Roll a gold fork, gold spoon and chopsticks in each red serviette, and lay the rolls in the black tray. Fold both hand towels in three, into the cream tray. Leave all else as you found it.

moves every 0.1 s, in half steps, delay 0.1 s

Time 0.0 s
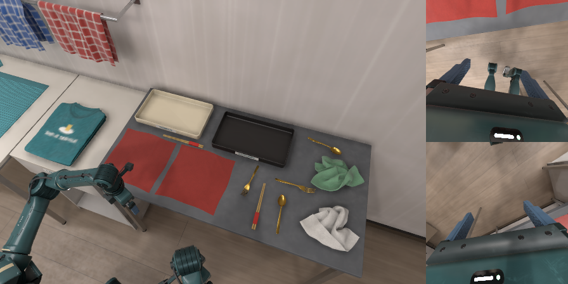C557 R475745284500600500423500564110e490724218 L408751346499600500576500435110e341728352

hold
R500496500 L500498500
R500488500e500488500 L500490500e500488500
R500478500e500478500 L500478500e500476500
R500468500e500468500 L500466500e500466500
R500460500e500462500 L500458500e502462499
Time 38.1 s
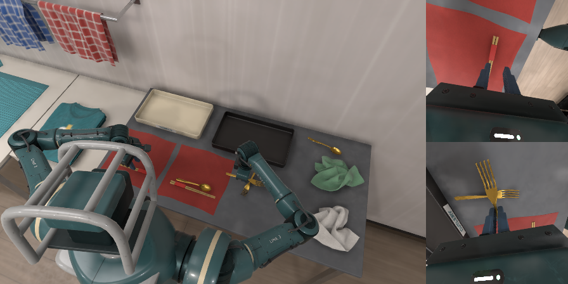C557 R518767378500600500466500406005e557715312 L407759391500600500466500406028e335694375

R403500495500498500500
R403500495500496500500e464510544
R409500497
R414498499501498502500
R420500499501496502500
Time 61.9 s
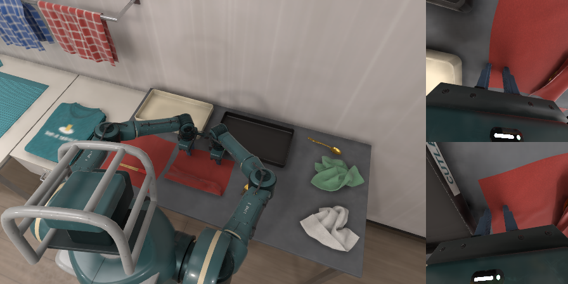C557 R495781408500600500466500406026e530707344 L462782420500600500466500406026e396706390

hold
hold
hold
hold
hold
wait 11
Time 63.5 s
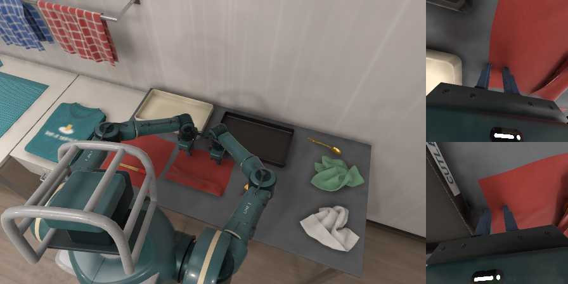C557 R495781408500600500466500406026e530707344 L462782420500600500466500406026e396706390

hold
hold
hold
hold
hold
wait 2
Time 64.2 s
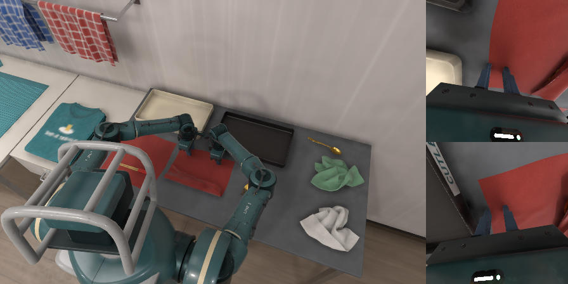C557 R495781408500600500466500406026e530707344 L462782420500600500466500406026e396706390

hold
hold
hold
hold
hold
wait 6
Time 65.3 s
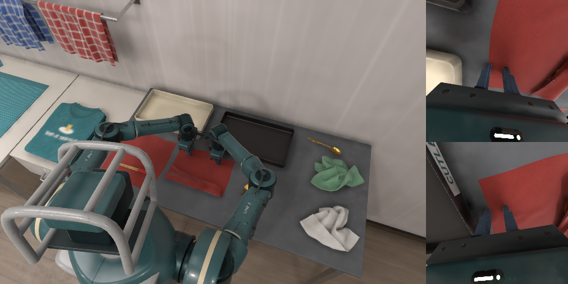C557 R495781408500600500466500406026e530707344 L462782420500600500466500406026e396706390

hold
hold
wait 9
R501504497500500500493 L499502498500500500493
R500504496
R499504496500500500490 L499502496500500500492e496492501
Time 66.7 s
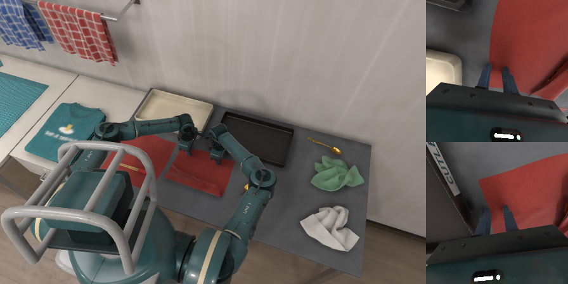C557 R495781408500600500466500406026e530707344 L462782419500600500466500406020e396706390

R498504494500500500493 L498502494
R498504494499500498492 L498502494500500500496
R500504494 L498502494
R498504494500500500495 L499502496501500502495
R498504494 L499502496
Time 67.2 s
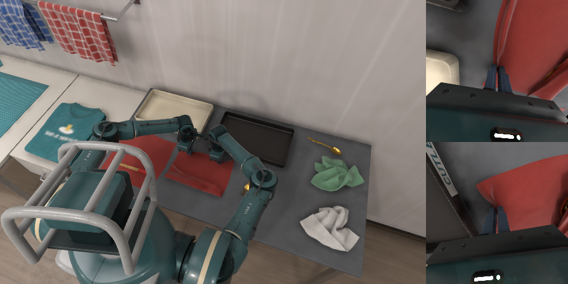C557 R495781407501600500466500406006e531707343 L462782418500600500466500406006e395704391

R500504494 L498502494
hold
hold
hold
hold
R499504498
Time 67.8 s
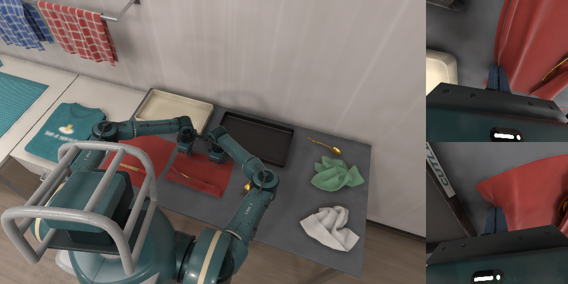C557 R495781406500600501466501406002e532707343 L461782417500600500466500406002e394704391

hold
hold
hold
R500496496 L499492496
R499486492 L497482493
R497476493 L497474493
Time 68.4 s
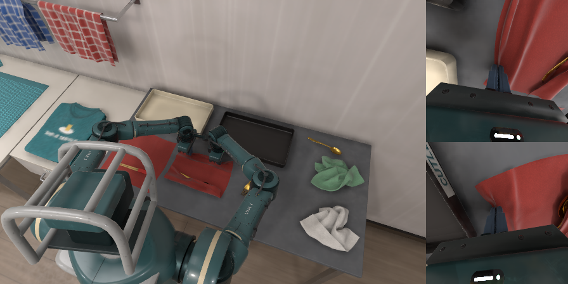C557 R494780405500600500466500406002e532707342 L461781417499600500466500406002e394704391

R495470493 L497472493
R496470491 L498470490
R496470489 L497470488
R493468483 L493468483502500499500
R492464480504500499500 L491466478504500499500
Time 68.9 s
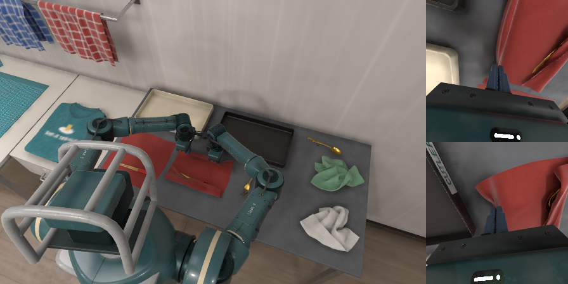C557 R493772402500600500466500406002e536702341 L460773414500600501466501406002e390699392

R492464473507500497500 L490464474506500498500
R489464468507500497500 L489464468507500497500
R486468465509500496500 L489468466509500496500e471474503
R486474465511500496500 L487476462509500496500
R485482461510500498500 L485482461511500496500
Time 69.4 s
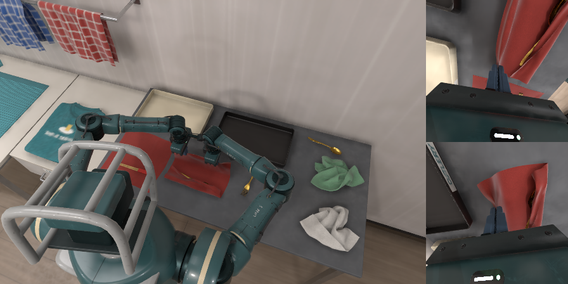C557 R490762394503600508466509406002e543698337 L457764406503600508466509406002e382693393

R485488456510500498500 L483488457511500496500
R482490453511500496500 L484490455512500497500
R478494450511498496500e511548479 L483492451512500497500
R481496452511498496500e501604470 L483496451511500496500
R484500455511500496500e490624463 L484500453509500496500
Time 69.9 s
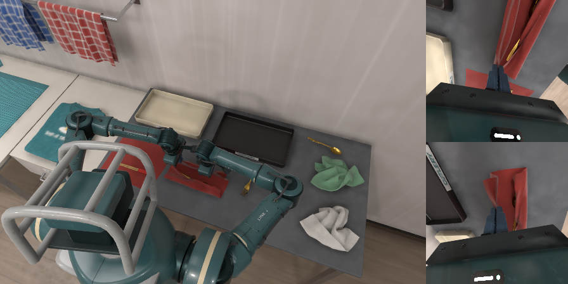C557 R486759383506598518467519407002e547701333 L454760395506598518466519408002e377691393

R487506456511502496500e484606463 L485506456510500498500
R485512456509502494500e479588468 L484512459510500498500
R484520459509500494500e477576468 L484520459509500496500
R485526461509500496500e481564467 L485524461509500496500
R489524466507500497500e486548469 L489524468507500497500
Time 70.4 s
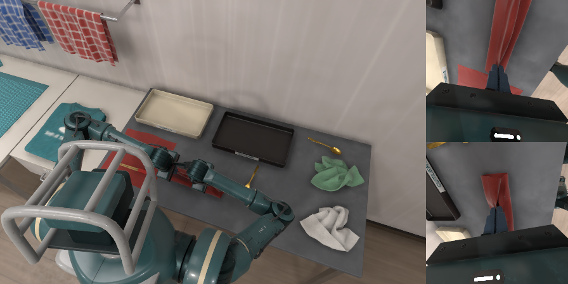C557 R482761371510596528467529410002e543728323 L449762382510596528467529410002e375693392

R492518473506500498500e488536475 L492520473506500498500
R494512485504500499500 L494512485
hold
hold
hold
